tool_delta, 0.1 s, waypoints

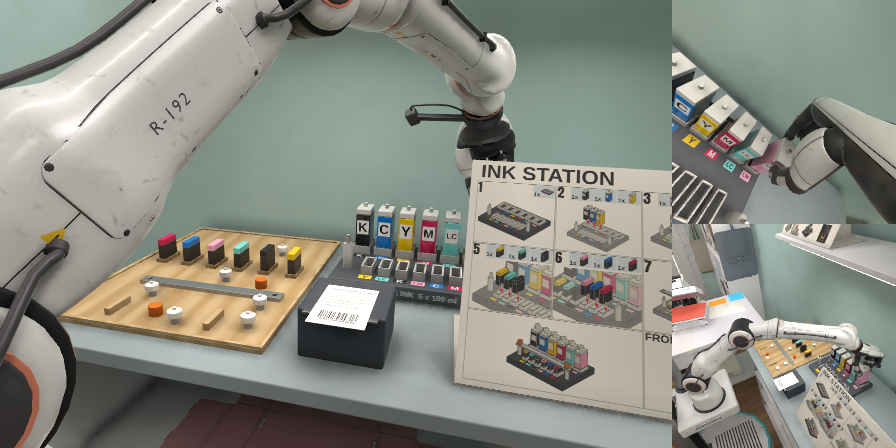R 285 210 834, 20 98 -5, 24 0 97, 28, tips 20 31 176, 21 98 178, 9 64 89, -15 61 80, -31 59 72. Base. Camera 347, 1 28 96, 100 -2 0

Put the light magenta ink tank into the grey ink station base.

R500500501500500500485t502509499i501491498m500499501r500500500l501499500 B501499500
